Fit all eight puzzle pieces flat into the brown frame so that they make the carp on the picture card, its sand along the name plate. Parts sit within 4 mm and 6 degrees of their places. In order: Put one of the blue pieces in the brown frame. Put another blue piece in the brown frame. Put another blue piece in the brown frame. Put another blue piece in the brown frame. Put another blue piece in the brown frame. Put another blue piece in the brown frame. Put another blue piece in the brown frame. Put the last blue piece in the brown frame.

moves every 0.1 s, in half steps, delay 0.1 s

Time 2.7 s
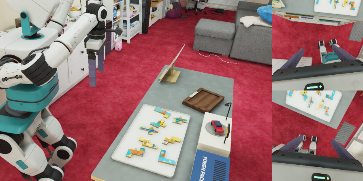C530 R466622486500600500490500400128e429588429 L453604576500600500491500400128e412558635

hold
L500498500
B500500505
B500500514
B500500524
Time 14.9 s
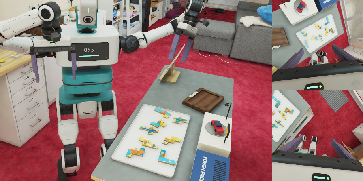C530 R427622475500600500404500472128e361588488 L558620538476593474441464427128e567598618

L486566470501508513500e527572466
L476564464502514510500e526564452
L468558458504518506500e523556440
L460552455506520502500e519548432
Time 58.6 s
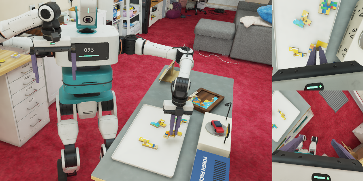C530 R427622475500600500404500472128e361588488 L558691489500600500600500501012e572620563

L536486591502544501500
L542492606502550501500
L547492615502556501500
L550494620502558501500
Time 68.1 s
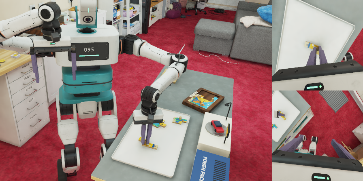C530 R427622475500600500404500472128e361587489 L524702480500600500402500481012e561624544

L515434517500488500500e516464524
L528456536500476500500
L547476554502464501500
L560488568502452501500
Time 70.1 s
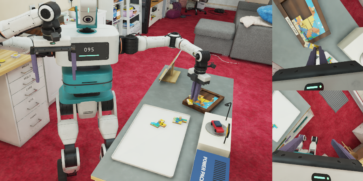C530 R427622475500600500404500472128e361587488 L598686563500600499558500419012e565622631

L582506595502436501500e485506520
L581506592501436498500
L573506580501444498500
L559506566501456498500
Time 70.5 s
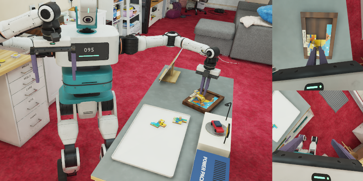C530 R427622475500600500404500472128e361588488 L616688584499600500590501456012e561623635

L541510543501470498500
L524518525501482498500
L511526509501492498500
L504530502
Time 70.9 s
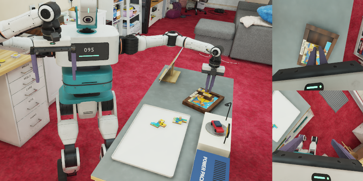C530 R427622475500600500404500472128e361588488 L625690594500600499598500480012e562622635

L500522500
L500510500
L500504500
hold
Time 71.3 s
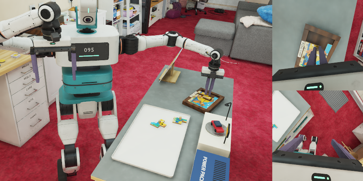C530 R427622475500600500404500472128e361588488 L626695595500600500598500481012e562622635

hold
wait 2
L498502499
Le501508498
L500500500
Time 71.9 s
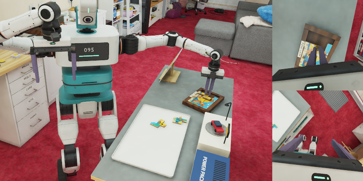C530 R427622475500600500404500472128e361588488 L625695595500600500598500481012e562622635

hold
hold
L502502501
L502506501500498500500
L501508498
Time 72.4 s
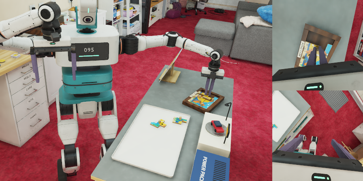C530 R427622475500600500404500472128e361588488 L626696595500600500598500481012e562623634

L500510500
L497508501
L496506500
L498506499
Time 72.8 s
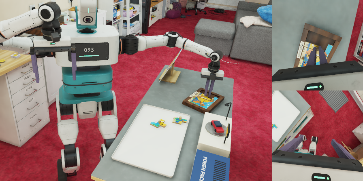C530 R427622475500600500404500472128e361588488 L625698595500600500598500482012e562623634

hold
L500504500
hold
hold
L500504500500500500510
L500504500500500500508
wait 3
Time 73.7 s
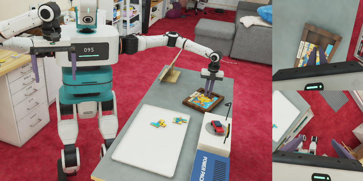C530 R427622475500600500404500472128e361588488 L625698594500600500598500482012e562623634

hold
L500486500
L500462500
L492458492e496502505
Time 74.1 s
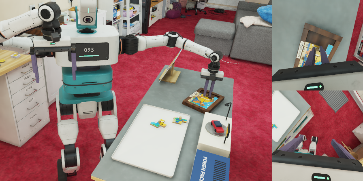C530 R427622475500600500404500472128e361588488 L625697594500600500598500482020e562622634

L480476476500498500500
L466490458500496500503
L451494441
L438492424500496500505
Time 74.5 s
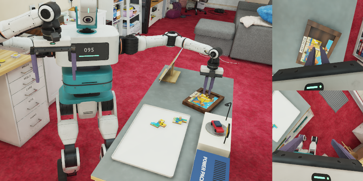C530 R427622475500600500404500472128e361588488 L621691589501600500599499484020e561622635

L430490413499494502500e511504485
L425492408499494502500e516504478
L425496408499494502500e518502473
L425500410499494502503
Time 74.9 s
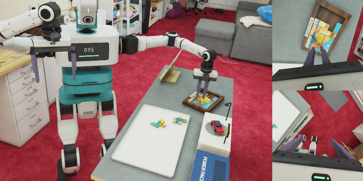C530 R427622475500600500404500472128e361588488 L606689571501600500599499487025e563622633

L425502408499494502500
L424506408499494502500
L424506408499494502500
L429512414499496502500
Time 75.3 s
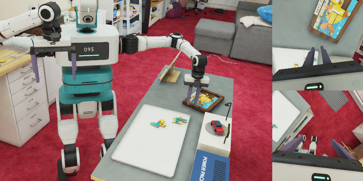C530 R427622475500600500404500472128e361587488 L590690551501600500600499492028e569621623

L439520427499496502500
L455524447
L472518464497498501500
L484508480
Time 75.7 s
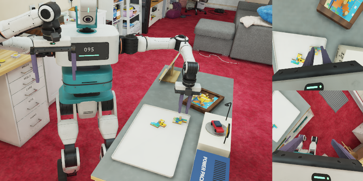C530 R427622475500600500404500472128e361587488 L576694536500600501600500495028e574620610

L494504493
L499502497500500500500
hold
hold
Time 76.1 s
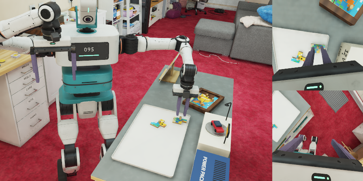C530 R427622475500600500404500472128e361587488 L574695533500600500600500495028e574620608

hold
L501518498
L501536498
L500532500
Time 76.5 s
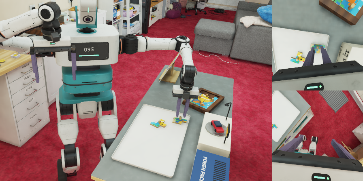C530 R427622475500600500404500472128e361587488 L574698533500600500600500495028e574620607

L500518500
hold
L500502500
L500500500500500500472
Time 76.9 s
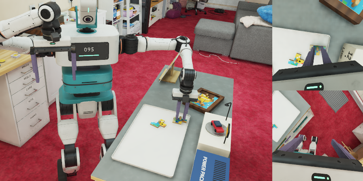C530 R427622475500600500404500472128e361587488 L574701533500600500600500495028e575620606

hold
hold
hold
hold
hold
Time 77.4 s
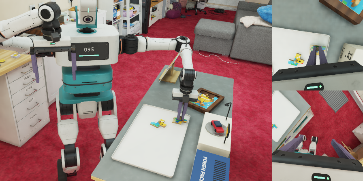C530 R427622475500600500404500472128e361587488 L574701533500600500600500495012e575620606

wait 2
L500466500
L501434503
L510434517500502500500
L524452536500504500500
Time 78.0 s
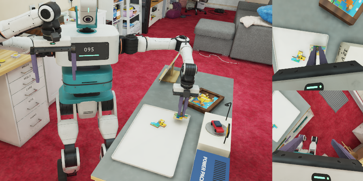C530 R427622475500600500404500472128e361587488 L574692533500600500600500495012e574620608

L540470556502508501500e482508549
L553484572502512501500e476512557
L562492584500512500500e471516566
L567494593501514498500
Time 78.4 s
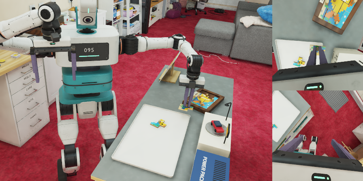C530 R427622475500600500404500472128e361588488 L584686546499600499599500488012e571621618

L568494597501514498500
L568496597503514499500
L570498598503514499500
L570500596501516498500e475508533
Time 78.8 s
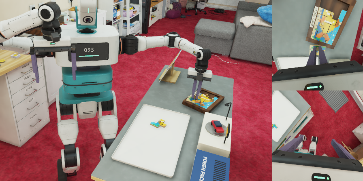C530 R427622475500600500404500472128e361588488 L599685568500600500597500478012e564623632

L570504596501516498500
L569506596501514498500
L569508596501514498500
L569508596501514498500e496504505
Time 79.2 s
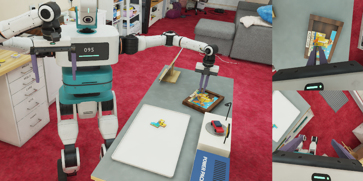C530 R427622475500600500404500472128e361588488 L615686589500600499594500467012e559623638

L561508584503514499500
L550510568503512499500
L535514545
L522520526501504498500
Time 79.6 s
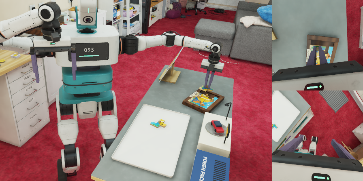C530 R427622475500600500404500472128e361588488 L627688606499600500591501459012e559623638

L509528510
L504530502
L501522498
L501510498
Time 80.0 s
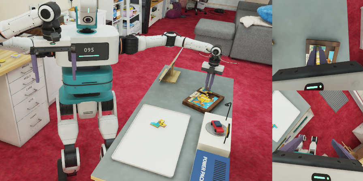C530 R427622475500600500404500472128e361588488 L629694608500600500590500457012e560624637

L498504499
hold
hold
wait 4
L501504498
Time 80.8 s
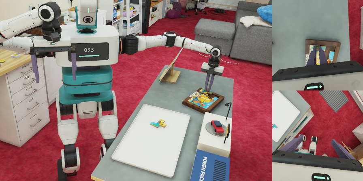C530 R427622475500600500404500472128e361588488 L629695608500600500590500457012e560624637

L501508498
L501508498
L500508500
L499508502
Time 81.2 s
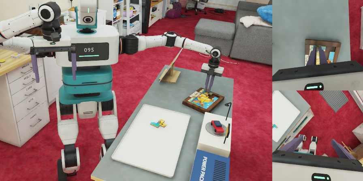C530 R427622475500600500404500472128e361588488 L629696608500600500590500457012e560624637

L498508504
L498506504
L499504502
hold
hold
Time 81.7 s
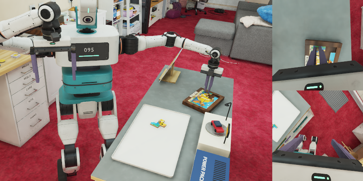C530 R427622475500600500404500472128e361588488 L629698608500600500590500457012e560624637

L500504500500500500510
L500504500500500500508
hold
hold
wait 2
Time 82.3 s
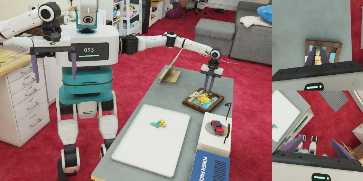C530 R427622475500600500404500472128e361588488 L629698608500600500590500457020e560624637

L500486500e494506504
L499464502
L492460492500498500500
L479478478500496500500
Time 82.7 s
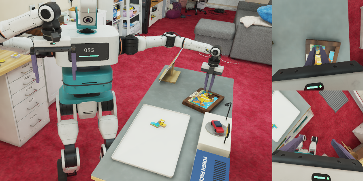C530 R427622475500600500404500472128e361588488 L628693608500600500591500458020e559625638

L462492460500494500503
L446494443500490500500e488504514
L431492430500488500500e488508512
L423492420499486502500
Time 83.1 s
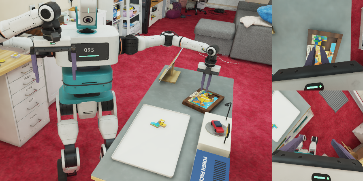C530 R427622475500600500404500472128e361588488 L619691598501600500593499463020e557624641

L419494414499484502505
L417494413499486502500e508502490
L416494411499486502500e512504488
L416496411499484502500e520500478
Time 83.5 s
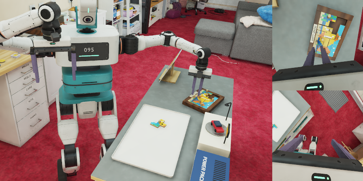C530 R427622475500600500404500472128e361588488 L601689580501600500596499473025e556624641

L415500413498484504500e526496470
L417500413498486504500e531494461
L417500413499486502503e535494452
L417502413499486502500e539494438
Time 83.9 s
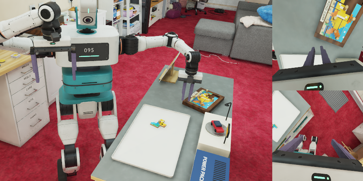C530 R427622475500600500404500472128e361588488 L582689561501600500599499485025e562624635

L418504412499484502500e542490431
L418506412499484502500
L417508413499486502500
L417506413497486501500
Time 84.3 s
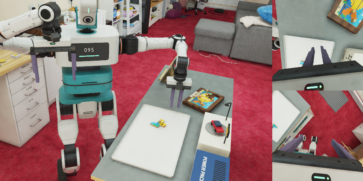C530 R427622475500600500404500472128e361588488 L564690542500600501600500496028e571621619

L423512420497486501500
L433520431499488502500
L451520447499490502500
L470514468
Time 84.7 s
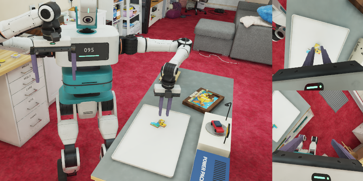C530 R427622475500600500404500472128e361588488 L548694526500600501600500506028e576619596

L484508482497496501500
L492504492
L497502497
hold
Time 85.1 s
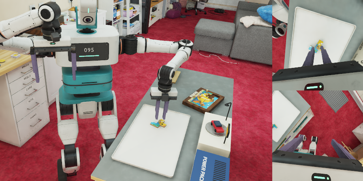C530 R427622475500600500404500472128e361588488 L545695522500600500600500508028e576620590

L500502500
hold
hold
hold
L503518499
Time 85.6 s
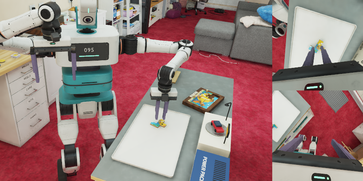C530 R427622475500600500404500472128e361588488 L545695522500600500600500508028e576620590

L503534499
L500530500
L500518500
hold
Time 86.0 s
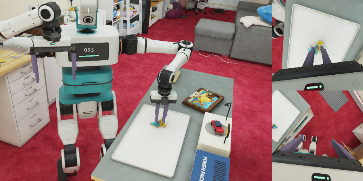C530 R427622475500600500404500472128e361588488 L545701522500600500600500508028e576621589

hold
L500500500500500500472
hold
hold
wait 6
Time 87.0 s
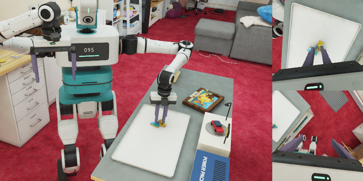C530 R427622475500600500404500472128e361588488 L545702522500600500600500508028e576621589

hold
hold
hold
L500466500e501486503
L504434502500498500500
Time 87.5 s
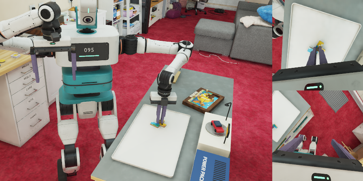C530 R427622475500600500404500472128e361588488 L545701522500600500600500508011e576621589

L514434512500486500500
L530454528500470500500
L550472542500450500500
L566486554502434501500
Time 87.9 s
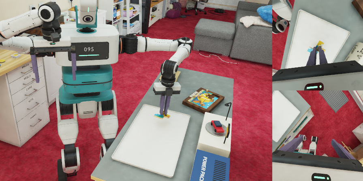C530 R427622475500600500404500472128e361587488 L550688526500600499597500524011e576618595

L579494565502422501500e483514584
L585494572500416500500e475516585
L589492574501414498500e471516579
L589494574503414499500e471514566
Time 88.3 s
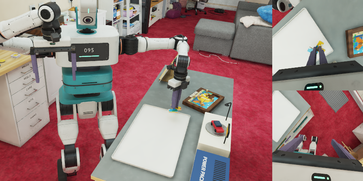C530 R427622475500600500404500472128e361588488 L567686540500600499566501575011e573621614

L589498574502412501500e472516556
L589498572500412500500e473512549
L590500576501414498500
L589500574501414498500
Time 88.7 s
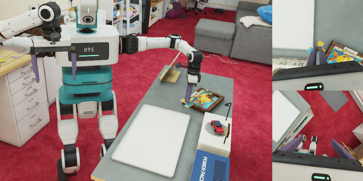C530 R427622475500600500404500472128e361588488 L587685556499600499504501600011e566624627

L589502574503412499500
L589502572503412499500e489506515
L589504574501414498500
L589506574501414498500
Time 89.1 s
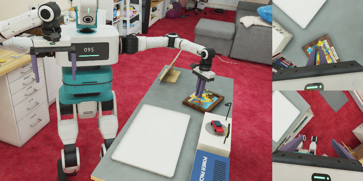C530 R427622475500600500404500472128e361588488 L606686573499600500441500581011e563624633

L589508574501412498500
L588508569501414498500e511498485
L579506561501426498500e513504479
L564506550501438498500
